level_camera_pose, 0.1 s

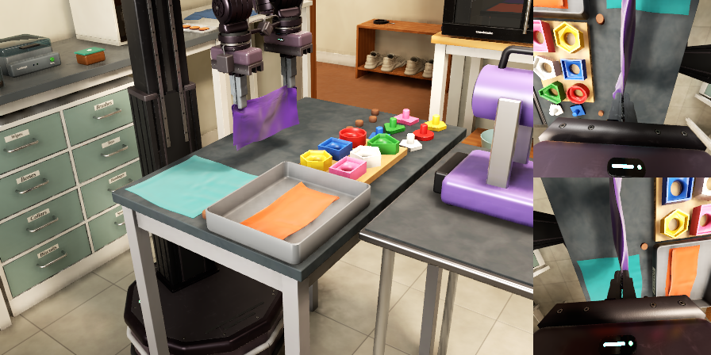R -78 402 1172, 1 100 -1, 76 -1 -65, 2. L 35 402 1303, 1 100 -1, -76 1 65, 2. Base. Camera 570, -2 45 89, 100 5 0
R480600543501600499576499435002 L509600576501600499424501565002 B500500500

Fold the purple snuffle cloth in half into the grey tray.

R482600537502600498576498435000 L510600570501600498424502565000
